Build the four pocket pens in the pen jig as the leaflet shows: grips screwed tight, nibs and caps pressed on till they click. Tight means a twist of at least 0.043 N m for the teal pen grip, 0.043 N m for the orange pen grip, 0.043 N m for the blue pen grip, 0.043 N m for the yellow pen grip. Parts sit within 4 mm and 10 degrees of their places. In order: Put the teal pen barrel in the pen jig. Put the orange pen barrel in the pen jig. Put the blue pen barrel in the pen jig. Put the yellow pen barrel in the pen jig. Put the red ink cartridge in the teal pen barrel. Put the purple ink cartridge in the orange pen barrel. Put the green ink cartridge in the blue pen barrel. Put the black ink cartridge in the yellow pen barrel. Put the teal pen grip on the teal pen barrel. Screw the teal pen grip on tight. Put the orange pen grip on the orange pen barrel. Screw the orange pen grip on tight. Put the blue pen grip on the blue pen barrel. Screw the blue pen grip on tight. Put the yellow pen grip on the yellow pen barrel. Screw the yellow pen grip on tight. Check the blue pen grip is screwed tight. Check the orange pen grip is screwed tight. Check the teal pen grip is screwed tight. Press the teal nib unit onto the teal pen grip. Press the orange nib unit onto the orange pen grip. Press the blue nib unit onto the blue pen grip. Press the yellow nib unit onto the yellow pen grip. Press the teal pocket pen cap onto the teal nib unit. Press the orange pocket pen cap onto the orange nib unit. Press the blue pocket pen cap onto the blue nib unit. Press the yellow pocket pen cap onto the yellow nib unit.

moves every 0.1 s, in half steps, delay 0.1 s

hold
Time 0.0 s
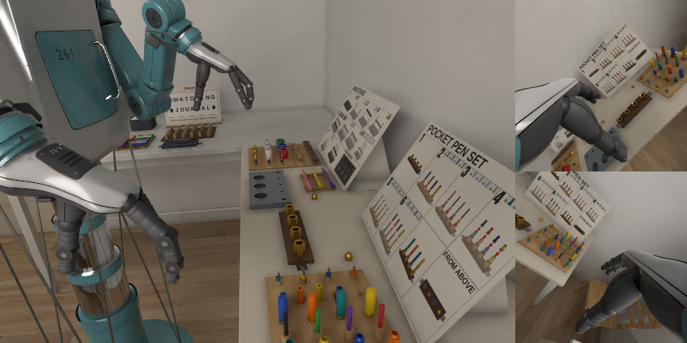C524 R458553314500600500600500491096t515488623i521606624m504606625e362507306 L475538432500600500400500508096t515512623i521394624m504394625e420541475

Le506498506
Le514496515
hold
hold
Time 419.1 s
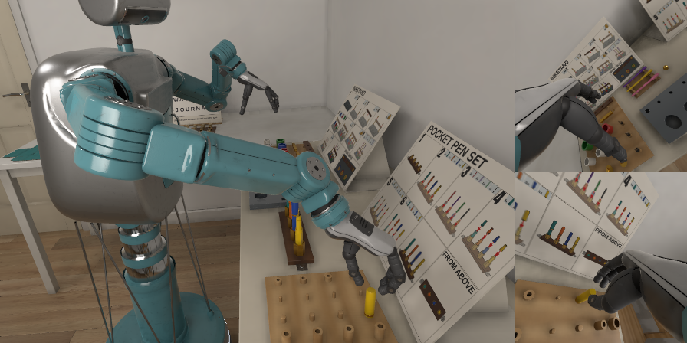C524 R540605357507600496588493453024t515527624i524566625m506566625e453529345 L494566532500600500400500497096t515512623i521394624m504394625e449562585

R500524500m500496500
R502514501i500497500m500496500
Rt500503500i500497500m500496500
Ri500497500m500496500
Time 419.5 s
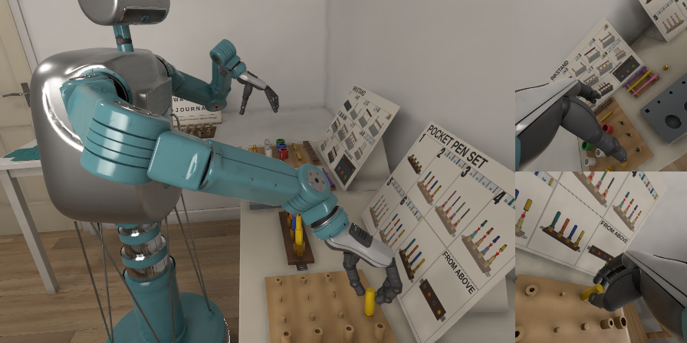C524 R540609358507600496588492453016t515531624i524563625m506561625e454530346 L494566532500600500400500497096t515512623i521394624m504394625e449562585

Rt500503500i500497500m500496500
Rt500498500i500497500m500501500
Ri500497500m500501500
Ri500496500
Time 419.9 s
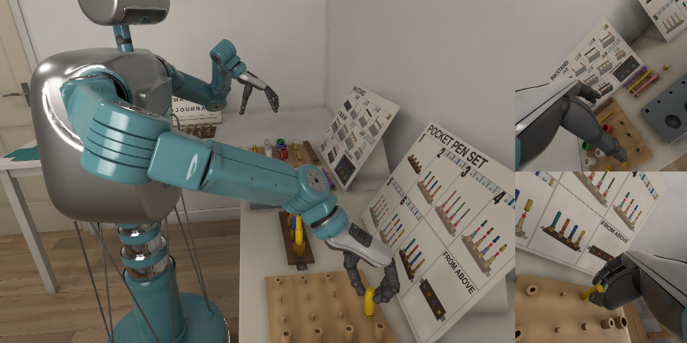C524 R540609358507600496588492453013t515531624i524559625m506560625e454530346 L494566532500600500400500497096t515512623i521394624m504394625e449562585

R501498498i500496500
R501484498i500496500
R500466500i500496500
R498454503i500496500
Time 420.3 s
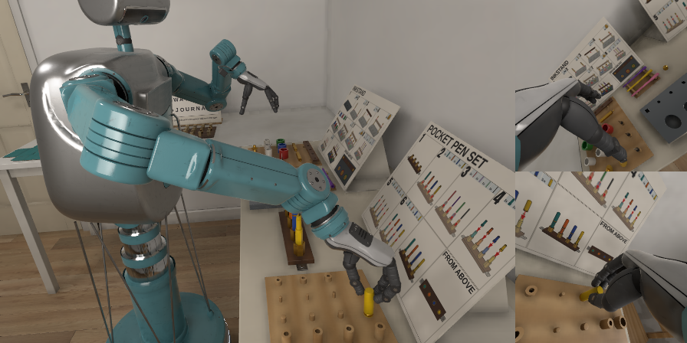C524 R540606357507600497588493453013t515530624i524555625m506560625e453529345 L494566532500600500400500497096t515512623i521394624m504394625e449562585

R494448510t500503500i500500499m500498500
R484442528t501507499i499499499m500496499
R473438547t500504500i500498500m500495500
R463440560t500504500m500495500
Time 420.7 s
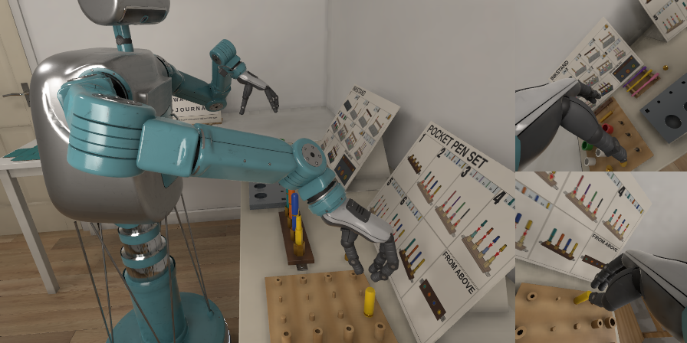C524 R538594362507600497588492453006t516534624i523552624m506557625e449525343 L494566532500600500400500497096t515512623i521394624m504394625e449562585

R458442568m500496501e494478499
R455444574t500503500m500495500e501476503
R455448578t500504501e505478503
R454454580e512480507
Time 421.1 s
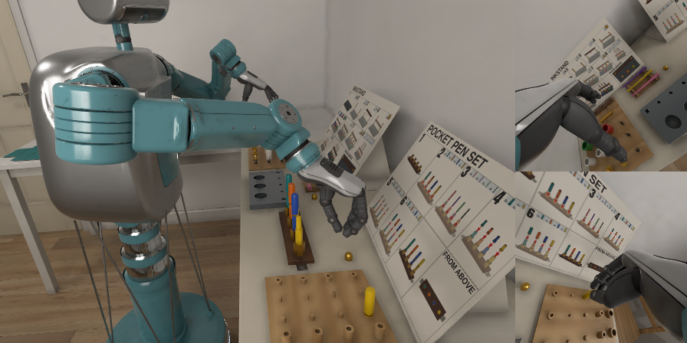C524 R529582377507600496588492453000t516537624i524550625m506552626e448521343 L494566532500600500400500497096t515512623i521394624m504394625e449562585

R453458581t500504500e522478515
R451462580t500503499m500499500e528478519
R453472577500500500500t500507497i499497499m500497498e532478525
R464488562t501510496i499495498m499495497e532482525
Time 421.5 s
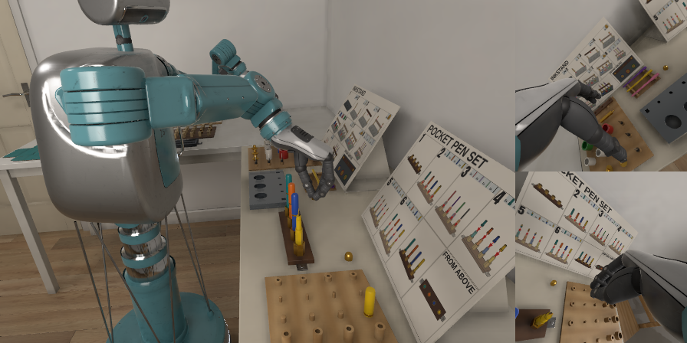C524 R518573394507600496588492453000t516540624i524551625m506550625e454516347 L494566532500600500400500497096t515512623i521394624m504394625e449562585

R476504546t500508497i499496498m499497498e527490520
R485516526t500502500i499498500m500499500
R494524510i499499500
hold
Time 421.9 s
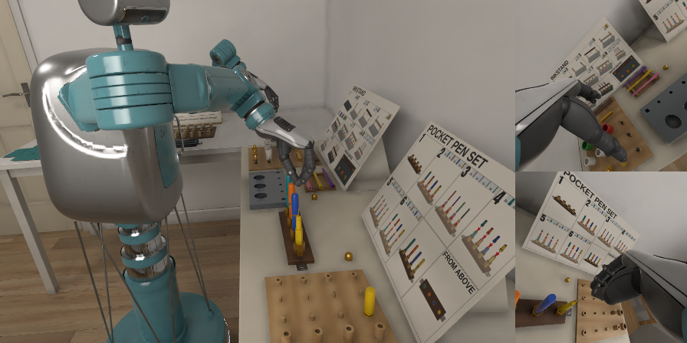C524 R514574403507600496588492453000t515541624i524550626m506550625e458516350 L494566532500600500400500497096t515512623i521394624m504394625e449562585

R502506501t500504499
hold
hold
R509502484t500503499
